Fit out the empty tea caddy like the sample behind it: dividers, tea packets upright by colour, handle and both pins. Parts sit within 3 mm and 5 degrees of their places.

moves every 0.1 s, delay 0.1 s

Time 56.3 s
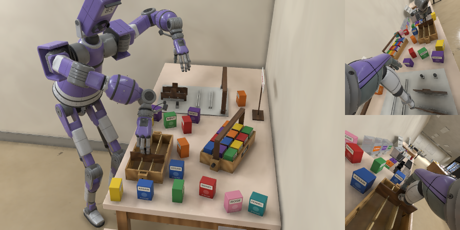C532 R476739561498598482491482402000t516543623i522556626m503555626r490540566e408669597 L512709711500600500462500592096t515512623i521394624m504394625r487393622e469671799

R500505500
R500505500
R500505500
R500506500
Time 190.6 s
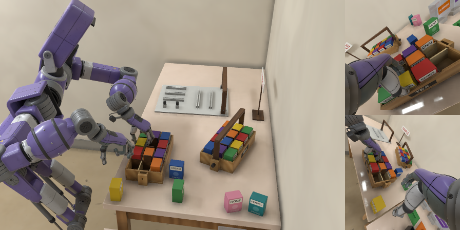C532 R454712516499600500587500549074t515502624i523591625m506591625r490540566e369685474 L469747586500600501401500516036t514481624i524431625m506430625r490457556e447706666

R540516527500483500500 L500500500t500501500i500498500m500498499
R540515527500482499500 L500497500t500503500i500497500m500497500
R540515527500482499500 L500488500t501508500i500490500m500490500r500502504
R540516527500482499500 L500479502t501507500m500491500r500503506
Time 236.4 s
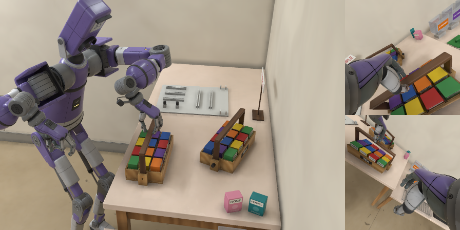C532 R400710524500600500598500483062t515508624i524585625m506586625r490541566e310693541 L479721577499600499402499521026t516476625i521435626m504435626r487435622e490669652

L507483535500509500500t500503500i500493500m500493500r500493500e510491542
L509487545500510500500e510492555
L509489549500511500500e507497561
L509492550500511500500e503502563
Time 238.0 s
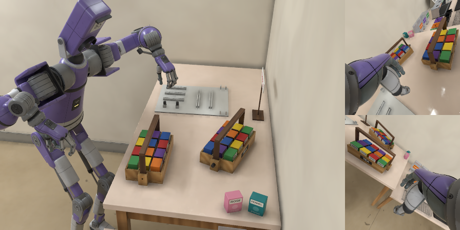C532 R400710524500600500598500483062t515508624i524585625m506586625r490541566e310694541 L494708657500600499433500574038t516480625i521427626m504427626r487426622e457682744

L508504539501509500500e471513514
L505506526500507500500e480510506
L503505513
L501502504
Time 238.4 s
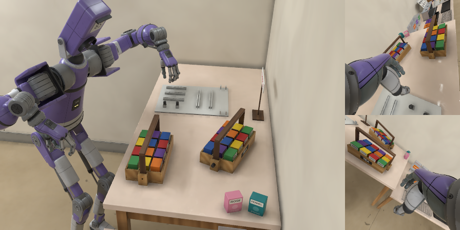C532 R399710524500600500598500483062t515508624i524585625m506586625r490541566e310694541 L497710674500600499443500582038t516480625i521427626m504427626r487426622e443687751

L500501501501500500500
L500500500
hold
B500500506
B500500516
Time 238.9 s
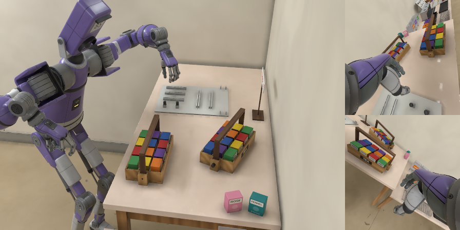C532 R400710524500600500598500483062t515508624i524585625m506586625r490541566e310693541 L497710675500600500444500583038t516480625i521427626m504427626r487426622e442687751

B500500528
B500500538
B500500548
B501500557
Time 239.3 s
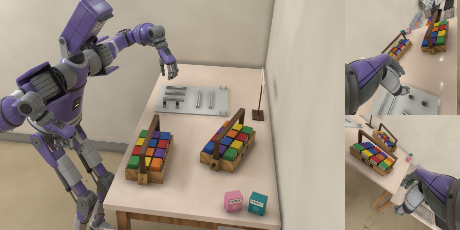C532 R411710527500600500600500492062t515508624i524585625m506586625r490541566e323693534 L494710686500600500436500577038t516480625i521427626m504427626r487426622e430687758

B501499564
B500499571
B500500576
B501500579
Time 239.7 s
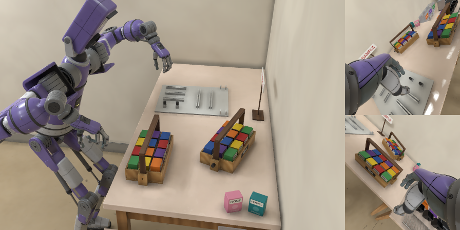C532 R431710534500600500600500509062t515508624i524585625m506586625r490541566e340693527 L486710705500600500424500565038t516480625i521427626m504427626r487426622e413687764

B501500580
B500500577
B500500575
B500500570
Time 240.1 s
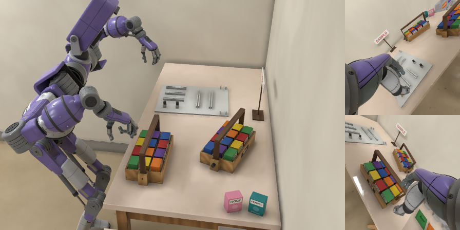C532 R456710550500600500595501533062t515508624i524585625m506586625r490541566e370693521 L468710729500600500411500545038t516480625i521427626m504427626r487426622e383687769

B501500567
B501499558
B500499550
B500500541
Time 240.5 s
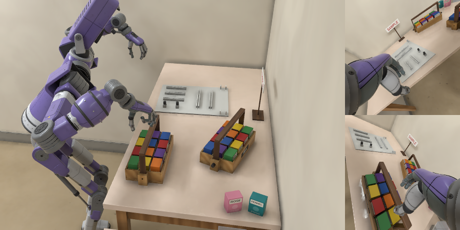C532 R473710567500600499586501551062t515508624i524585625m506586625r490541566e395693522 L450710745500600500404500527038t516480625i521427626m504427626r487426622e359687768

B500500530
R500500500501500500500 B500500519
hold
hold
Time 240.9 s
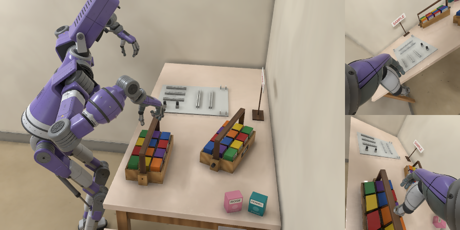C532 R480710577500600500581500559062t515508624i524585625m506586625r490541566e406694524 L440710752500600500401500517038t516480625i521427626m504427626r487426622e347687765

hold
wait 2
Ri500501500m500499500
Rt500495501i498506501m499489498
Rt500488501i495514501m499467479
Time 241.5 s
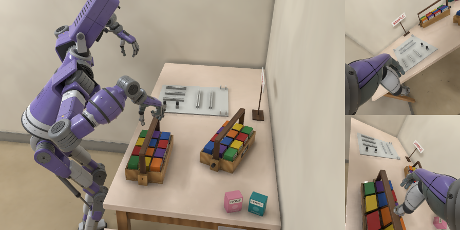C532 R480710577500600500581500559062t515508624i524585625m506585625r490541566e406694524 L440710752500600500401500517038t516480625i521427626m504427626r487426622e347687765

Rt500483499i494517499m500461461
Rt501485498i494513497m501472455
Rm501489470
hold
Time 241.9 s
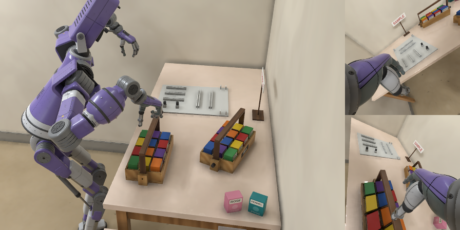C532 R480710577500600500581500559067t515492624i518602625m505546589r490541566e406694524 L440710752500600500401500517038t516480625i521427626m504427626r487426622e347687765

Rt500499500m500500495
Rm500500498
hold
hold
R507503513499497498500t500505501i499496500
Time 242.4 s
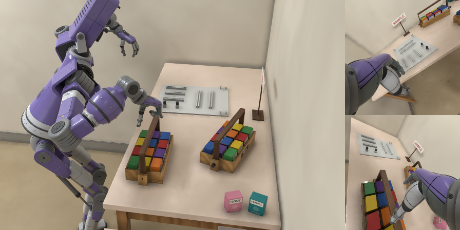C532 R480710577500600500581500559069t515488623i516601625m506544574r490541566e406694524 L440710752500600500401500517038t516480625i521427626m504427626r487426622e347687765

R515507527497494495500t500510501i499490500
R519510538495493493500t499512501i499491500
R520512545495492491500t500513500
R518513548495491490500t500512500i500494499
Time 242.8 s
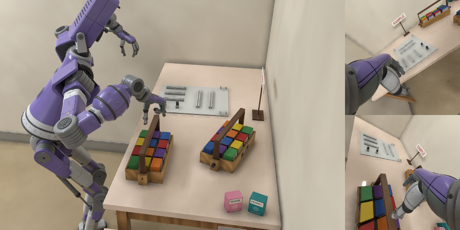C532 R486713587506600496576498564055t515497624i515591626m506544574r490541566e414689524 L440710752500600500401500517038t516480625i521427626m504427626r487426622e347687765

R516513550495490490500t500512500i500490500
R513513550495490491500t500512500i500490500
R512514550495490491500t500511500i500489500
R510514551496491490500t500510500i500489500e547480526
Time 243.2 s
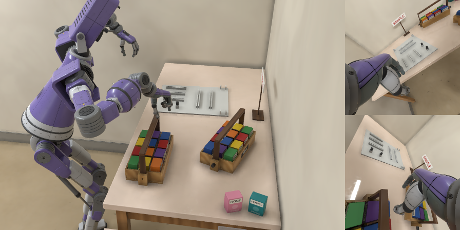C532 R494719610522597489565494576034t515513624i515581626m506544574r490541566e438678531 L440710752500600500401500517038t516480625i521427626m504427626r487426622e347687765

R508514552496491490500t500508500i500495500
R506513551495490490500t500502500i500494500
R505514551495490491500t500502500
R503514552495491491500i500494499
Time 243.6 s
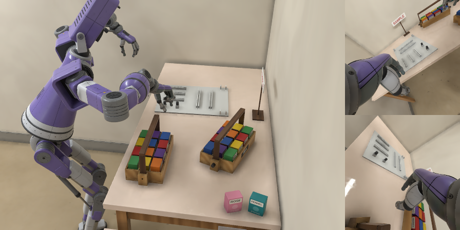C532 R498725632537592486552492585022t515521624i515572626m506543574r490541566e459671547 L440710752500600500401500517038t516480625i521427626m504427626r487426622e347687765

R501514551495491491500t500507499i501491498m500500498r500500498e541498551
R499515553495490490500t500501500i500499500m500501500r500499500e537500554 Le501503499
R498515552495490490500i500503500m500500501e531505555
R496515552496490490500t500498500r500500501e526507556
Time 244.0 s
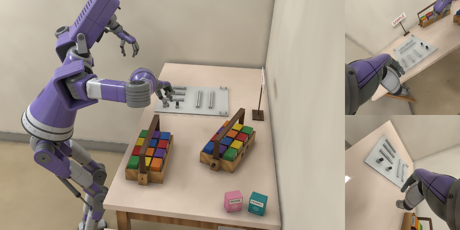C532 R498731654551585485538493592016t515525624i516567625m506544573r490540565e475671570 L440710752500600500401500517038t516480625i521427626m504427626r487426622e347688765

R494518550495491491500 Le499498500
R491517550495490491500
R489517549495490491500
R487521546495491491500
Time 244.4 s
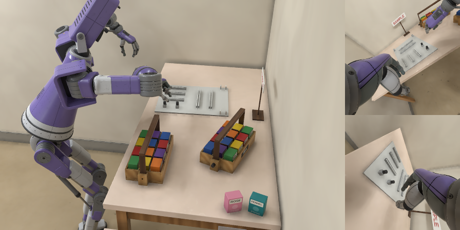C532 R497737674562577487526496596019t515523624i515571625m506543575r490540566e481675588 L440710752500600500401500517038t516480625i521427626m504427626r487426622e347687765

R487522542496491491500e502514549
R489521529497493494500e499513535
R493519516498495496500e499512519
R497511506
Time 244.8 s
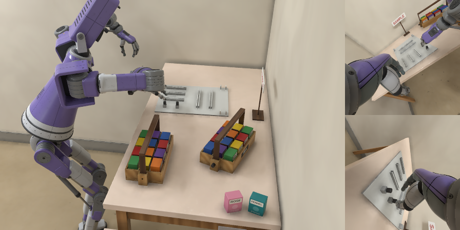C532 R491747692573568490513500599019t515523624i515571625m506543575r490540566e482683610 L440710752500600500401500517038t516480625i521427626m504427626r487426622e347687765

R499504501500499499500
hold
hold
R501507499t500502500i500499500
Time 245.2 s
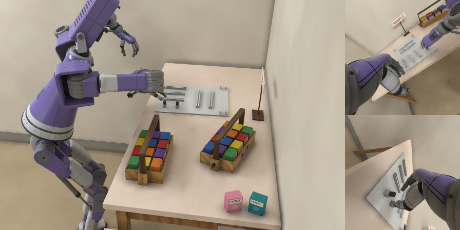C532 R491749693574567491512500599019t515523624i515571625m506543575r490540566e482683611 L440710752500600500401500517038t516480625i521427626m504427626r487426622e347687765

R501513499t500504500i500497500e500516496
R500515500t500504500e499523495
R500513500i500497500e499519497
R500509499t500499500i500501500
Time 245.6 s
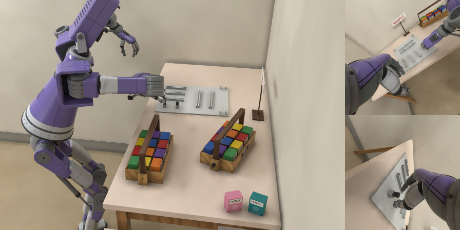C532 R491753693574567491512500599015t515526624i516569625m506543575r490540566e482689610 L440710752500600500401500517038t516480625i521427626m504427626r487426622e347687765

R500505500t500504499i500496499m500500498r500500499
R500501500t500501500i499499500m500500499r500500501
Rr500499500
Rt500504499i500497499m500500499r500500499
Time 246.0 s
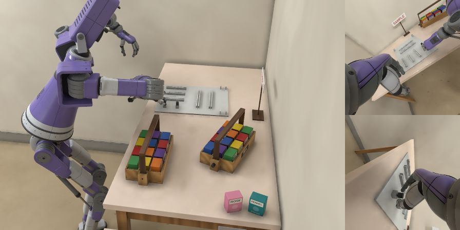C532 R491755692574567491512500599011t515529624i515567625m506543573r490540566e482692610 L440710752500600500401500517038t516480625i521427626m504427626r487426622e347688765

Rt500499500i500500501m500500501r500500499
Rt500501500i500499500
Rt500498501i500501501r500500501
Rt500502501i500495500
Rt500503500i500496500
Rt500504500i500495500
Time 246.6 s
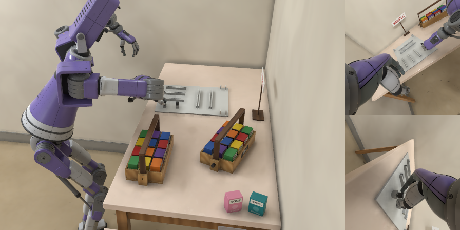C532 R491755692574567491512500599009t515530624i515565626m506543574r490540566e482692610 L440710752500600500401500517038t516480625i521427626m504427626r487426622e347688765

Rt500504500i501495500
Rt500504500
Rt500501500
Rt500503499i500496499m500500499r500500499
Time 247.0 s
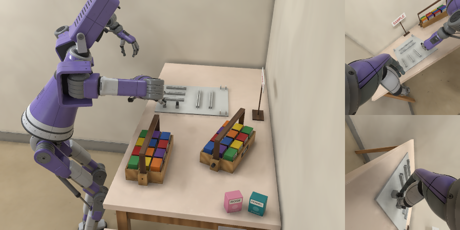C532 R491755692574567491512500599004t515533625i516561626m506543574r490540566e482692610 L440710752500600500401500517038t516480625i521427626m504427626r487426622e347688765

Rt501506498i501493497m500500497r500500497
Rt501507498
Rt501508498i501492498m500500497r500500497
Rm500500497r500500497
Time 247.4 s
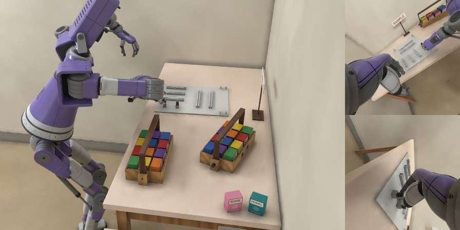C532 R491755692574567491512500599003t515533624i516560625m506543572r490540563e482692610 L440710752500600500401500517038t516480625i521427626m504427626r487426622e347688765

Rm500500497
Rm500500497r500500497
R500498500
R500490500m500500497r500501498
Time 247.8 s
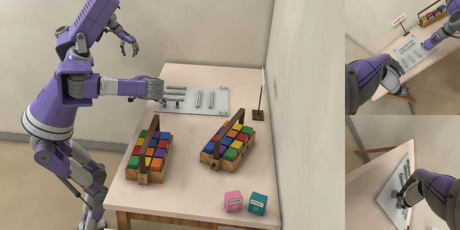C532 R491755692574567491512500599003t515533624i516559626m506544568r490540560e482692610 L440710752500600500401500517038t516480625i521427626m504427626r487426622e347688765

R500480500
R500477500
R500479500m500501498r500501499
R500488500
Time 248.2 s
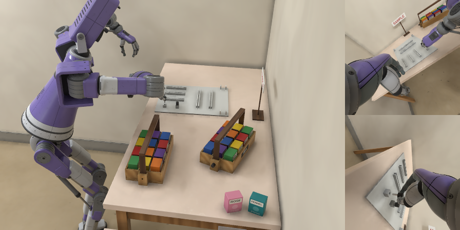C532 R491747692574567491511500599003t515533624i516559626m506544566r490541558e482687608 L440710752500600500401500517038t516480625i521427626m504427626r487426622e347688765

R501495500
hold
R500500500
R501500498e500496499
